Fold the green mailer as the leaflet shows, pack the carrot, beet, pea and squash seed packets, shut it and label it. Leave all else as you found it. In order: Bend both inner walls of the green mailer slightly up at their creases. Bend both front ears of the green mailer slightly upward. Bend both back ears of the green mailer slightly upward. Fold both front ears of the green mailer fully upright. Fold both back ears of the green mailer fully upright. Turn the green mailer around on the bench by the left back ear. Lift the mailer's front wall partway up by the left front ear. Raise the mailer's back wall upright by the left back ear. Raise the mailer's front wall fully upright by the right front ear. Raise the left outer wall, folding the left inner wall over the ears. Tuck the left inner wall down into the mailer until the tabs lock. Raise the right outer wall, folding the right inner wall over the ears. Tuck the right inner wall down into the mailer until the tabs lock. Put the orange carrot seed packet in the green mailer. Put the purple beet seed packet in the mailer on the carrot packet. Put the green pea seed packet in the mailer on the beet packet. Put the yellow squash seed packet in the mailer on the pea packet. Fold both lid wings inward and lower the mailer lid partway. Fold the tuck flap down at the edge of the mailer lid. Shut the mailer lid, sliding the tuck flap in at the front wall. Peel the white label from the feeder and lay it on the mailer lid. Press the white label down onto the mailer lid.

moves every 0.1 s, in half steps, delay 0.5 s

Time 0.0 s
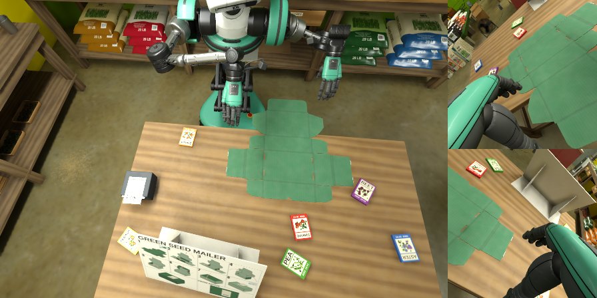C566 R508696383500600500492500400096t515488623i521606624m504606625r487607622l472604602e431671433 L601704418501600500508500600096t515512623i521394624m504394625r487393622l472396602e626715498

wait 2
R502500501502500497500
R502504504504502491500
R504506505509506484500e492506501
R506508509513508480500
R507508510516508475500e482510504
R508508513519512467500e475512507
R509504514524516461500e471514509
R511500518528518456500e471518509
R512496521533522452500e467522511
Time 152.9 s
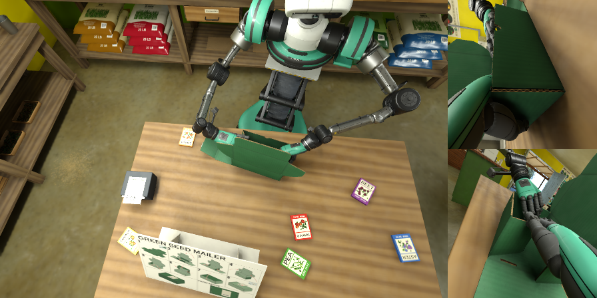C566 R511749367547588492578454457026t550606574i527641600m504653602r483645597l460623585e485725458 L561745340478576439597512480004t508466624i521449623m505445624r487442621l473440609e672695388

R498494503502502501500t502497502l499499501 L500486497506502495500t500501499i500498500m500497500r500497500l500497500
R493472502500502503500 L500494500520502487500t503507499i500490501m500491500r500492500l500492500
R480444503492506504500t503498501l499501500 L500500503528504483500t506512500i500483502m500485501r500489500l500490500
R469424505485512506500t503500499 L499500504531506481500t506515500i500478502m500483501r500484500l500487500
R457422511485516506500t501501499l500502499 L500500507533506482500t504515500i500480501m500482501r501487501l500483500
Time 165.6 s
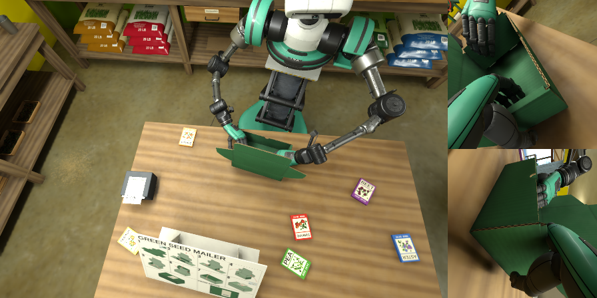C566 R508741357488572432589477460037t516526623i522578625m504577625r487574622l473575609e485731478 L561747345504600499596496471056t515488624i520415625m504419625r487422621l472420609e652690377

R495514496504502505500t501508498i500487498m500494499 Lm500499500
R497518498505500506500t501509498i500487498m500494499r501498500l500499500
R497520498505500506500t502510497i499488497m500494499l500499500
R497522498505500506500t502511496i499488497l500498500
R497524498t503513496i500488497m501495499r500498500
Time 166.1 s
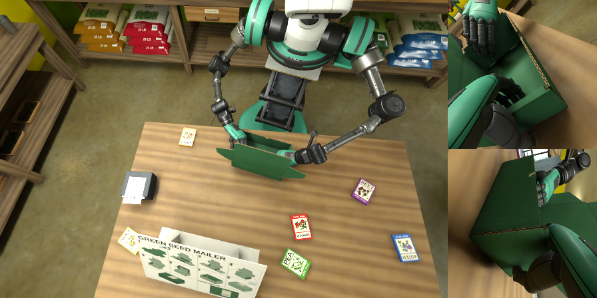C566 R508742357487572432587476457023t516535621i521572625m504573625r487572621l472570609e486732478 L561747345504600499596496471057t515489624i520414625m504419625r487422621l472420609e652690377

R497522498503500502500m501495499
Rt504514495i500489497r500498500l500497500
Rt503515494i499486496m500494498r500498500l501498500
Rt503516494m500493499r500498500 L503524500498502493500
Rt504517493i500486496m500493498r500498500l501498500
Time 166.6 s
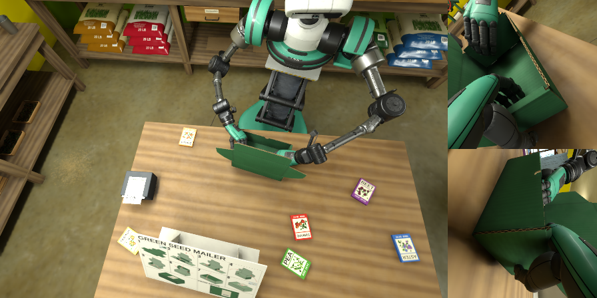C566 R508743357483573434588481456014t514538621i520566625m504568624r488570621l472569609e485732477 L561747345504600499596496471058t515490624i520414625m504419625r487422621l472420609e652690377

Rt504519493i500486496r500497500l500498500
Rt505521492i500486496m500493498
Rt505522491i499486495r500497499l500497500
R501518496500498503500t505523490i499485495m500493498r500496499
R501514496502498507500t506523489i499485494m500493497
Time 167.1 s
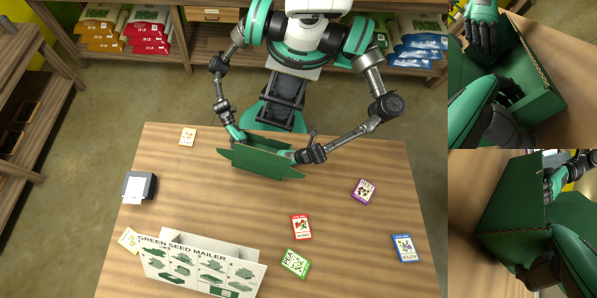C566 R508743357482573434588482456010t514539621i520563625m504566624r488568621l472569609e485732477 L561747345504600498596496471058t515490624i520414625m504419625r487422621l472420609e652690377

R501508496506498509500t506524488i500485494m500493497l500496499
R502504494506498509500t506526487i500483493m500492497
R504502495502500507500
R504502495500500503500t505527486i499482493m501492497r500497499
Rt505529485m501491497
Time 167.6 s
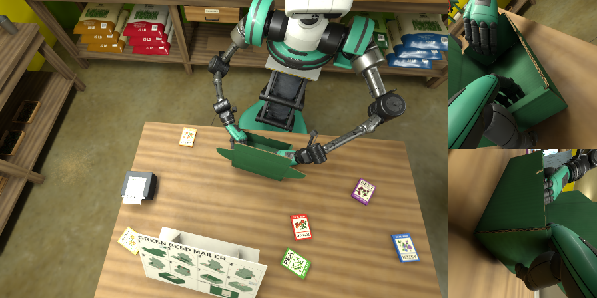C566 R508743357480573435588484455007t514540621i520560625m504564624r488567621l472568610e485731477 L561747345504600498596496471058t515490624i520414625m504419625r487422621l472420609e652690377

Rt505530484i498481492
R502504497t505531483m500491497
hold
hold
R504512495t505525488i500484494m500493497
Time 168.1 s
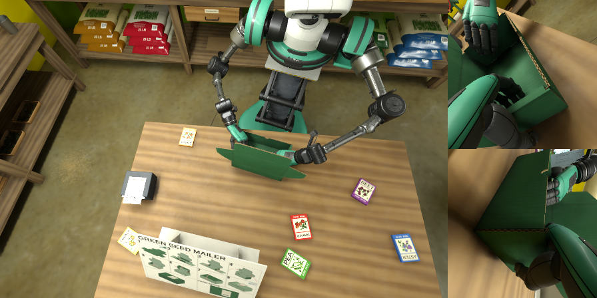C566 R508743357476574437589491455006t515540621i522560625m504563624r488565621l472566609e485731475 L561747345504600498595496471058t515490624i521415625m504419625r487422621l472420609e652690377

R502522497500500497500t504520491i500487495m500494498r500498500
R502534497499500494500t504517493i501489496m500496498r500499500
R501546496499500494500t504514495i501491497
R501548496t504512496l501499500
Rt504512496i499493498
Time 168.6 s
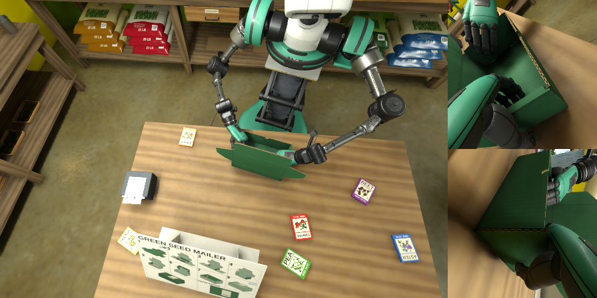C566 R507743357476574437589491455004t514541621i520559625m504562625r488565621l472566609e484731475 L561747345504600498596496471058t515490624i521415625m504419625r487422621l472420609e652690377

Rt505512496i499494498m501498500
R498540496t505512496
Rt505510496i500495498
R498536496t502505498i500498499m500499499
R498530496t501500500i500501500m499500499l500501500
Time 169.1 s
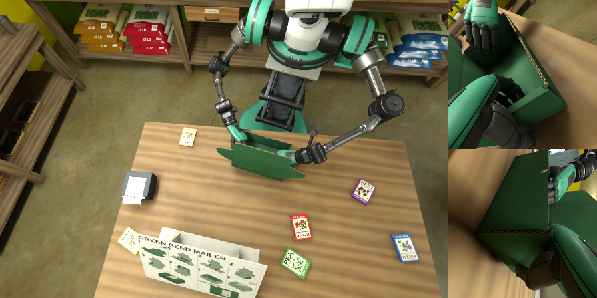C566 R508744357478574436588488454005t512539622i521557624m504561624r487565621l472566609e485731476 L561747345504600498596496471058t515490624i520414625m504419625r487422621l472420609e652690377

R498522496t500499500m499501499r500501500
R498510496t501499500i500502500m499502500r500503500l500502500
R496500495t501498500i500502500m500503500r500504500l500503500
R498490496494498501500t501496500i500504500m500504500r500505500l500505500
R500476503507492500500t502488501i500512501m500511501r500510501l500510500 L505510496
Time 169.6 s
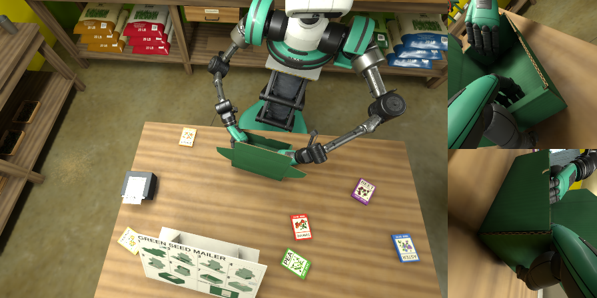C566 R508745357478575438588488454006t510538622i521557624m505560624r487564621l473566609e485731475 L561747345504600498596496471058t515490624i520414625m504419625r487422621l472420609e652690377

R504464515524486501500t503494502i500506501m500503502r500501501l500501500 L508490493
R504450525538484499500t503491502i500508501m500506502r500504500l500503500 L508460496500500497500
R505440531548488493500t502489501i500509500m500508501r500507500l500506500 L506426502500500503500t500499500i500502500m500499500r500494500l500494500e514468498
R506432532551494488500t501484500i500515500m500514500r500514500l500511500 L509408512502498507500e523464502
R506430532550502483500t501485500i500515500m500514500r500514500l500512500 L511404518501496508500t500501500i499500500m500498500r500494500l500494500e531468505
